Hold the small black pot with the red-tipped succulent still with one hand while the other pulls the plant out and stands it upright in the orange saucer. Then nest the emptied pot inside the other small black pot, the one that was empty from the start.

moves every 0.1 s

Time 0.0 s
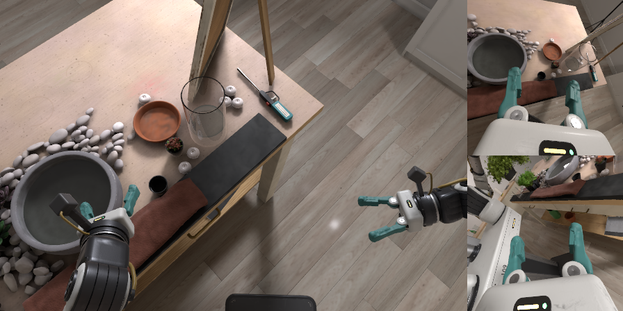C566 R566672293406531489502538592072e608594251 L444645297476559577593493535072e434650191

R501499499500500500491 L501499499500500500485
R493499503501501500500 L501500503500502500500
R482498510502503499500 L502500510500506501500
R469496518503506498500 L502501517499509501500
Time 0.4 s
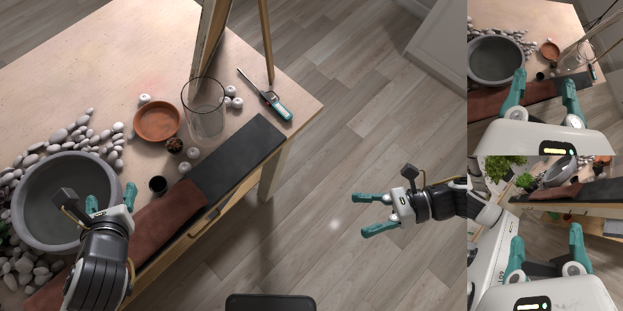C566 R561672296406532492504537593066e607594251 L445645300479560578595494530057e433650192

R459495524504509498500 L502502523499512501500
R453494527505510498500 L503502525499514501500
R453494527506510498500 L503502526500515501500
R454494526506510498500 L504501525500514501500
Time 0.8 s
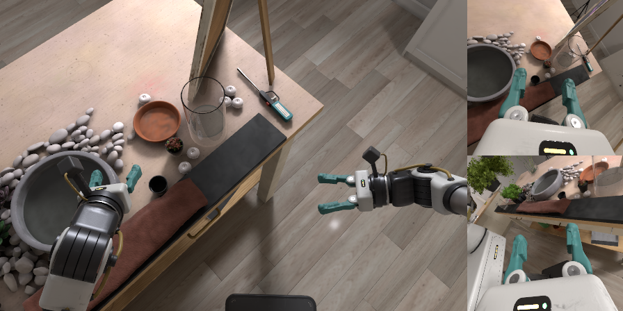C566 R541670308406535506517530594063e601593253 L445647311495561579599495511057e430651201

R454494526505510498500 L504501525500514501500
R455494527505510498500 L504501525500514502500
R454494527506510498500 L504502525499515502500
R454493527506511498500 L504501525499515501500
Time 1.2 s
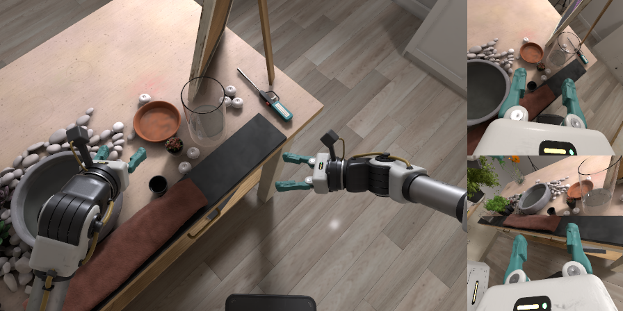C566 R521668320409537520530523593063e595594258 L447648322510562577599497490057e428651211

R454493527505511498500 L504501525500514501500
R455493526505510497500 L504501524500514501500
R454493526506510497500 L504501524500514501500
R454493527506510498500e481515518 L504501524500514501500
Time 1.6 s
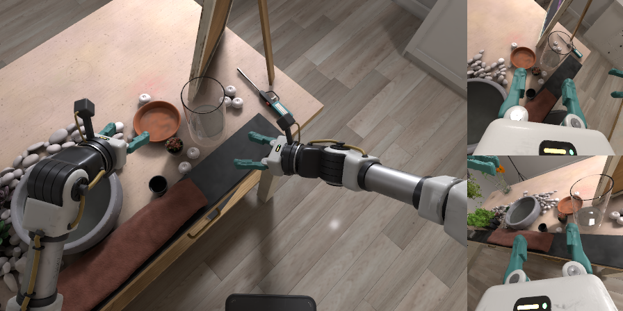C566 R501666331414538535543515589063e588598264 L448649333525563573595498469057e427651223

R455493527506511498500e477517518 L504501524499514502500
R456493527506511498500 L504501524499514502500
R456493526505510498500 L504501524500514501500
R455493526505510497500 L503501524500514501500
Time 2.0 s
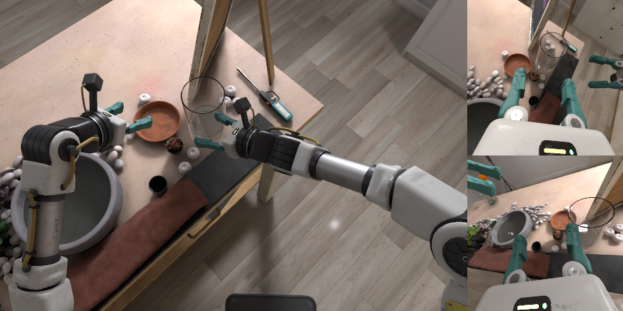C566 R482664343421537549555507583063e576605271 L449650344539565565587499450057e429651237

R455493526505510497500e442516495 L503501524499514501500
R459492522505509498500e444518492 L503501521500512501500
R468491517505507499500e457519492 L503500516500510501500
R481493510504505500500 L503499509500506501500
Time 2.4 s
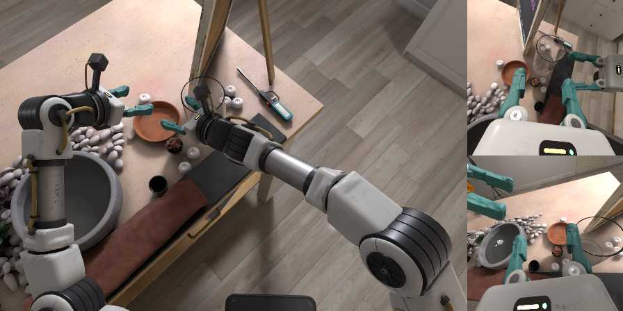C566 R465662352428536558563501578063e556613269 L449651353549566557577499436057e434648250

R493495504502503500500
hold
hold
L501499499
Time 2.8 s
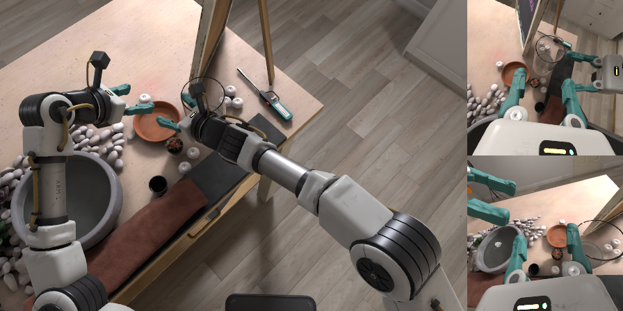C566 R465661353429536560565500576063e553615268 L449651353549566557576500436057e434648251

hold
L502499499
R503499498 L503498498
hold
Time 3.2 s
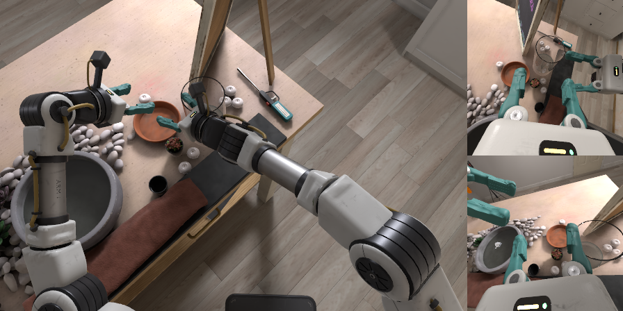C566 R465661353429536560565500576063e553614268 L450651353549566557576500436057e434648251

hold
hold
hold
R501500498 L501500499
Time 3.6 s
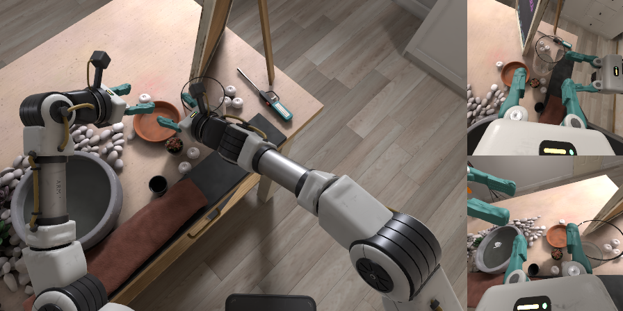C566 R465661353429536560565500576063e553614268 L450651353549566557576500436057e434648251

R502504498e499506501 L501504499e501506502
R502509498e500512501 L501509498e501511502
R501514498e500518501 L502514498e501516502
R501518498e500522501 L502518499e501520501
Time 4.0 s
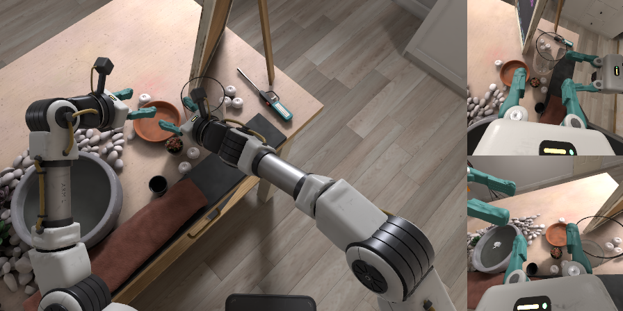C566 R465666353429536560565500576063e553618268 L450656353548566557576500436057e434652251

R501523498e499524501 L502522499e501523501
R501527498e496525500 L501526498e500525500
R501524498e497524500 L501524498e500523500
R501521498e500523501 L501520499e501521501
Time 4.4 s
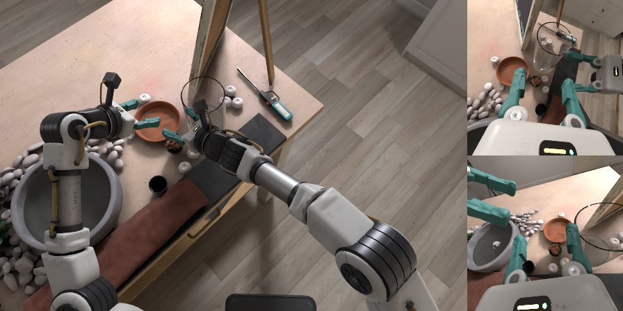C566 R465677353429536560565500576063e552628268 L450667353549566557576499436057e434662251

R502519498e500522501 L501519499e501520502
R502518499e500522501 L501518499e501520502
R501519498e500523501 L501519498e501521501
R501521498e500524501 L501520498e500521501
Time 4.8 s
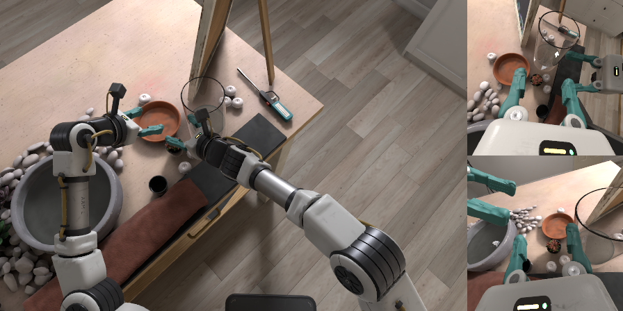C566 R465686353429536560565500576063e552637268 L450676353549566557576500436057e434671251

R501522498e500524501 L501521499e501522501
R502520499e500523501 L501520499e501521502
R502519499e500522501 L502520499e501521501
R501519498e500522501 L502519498e501521501
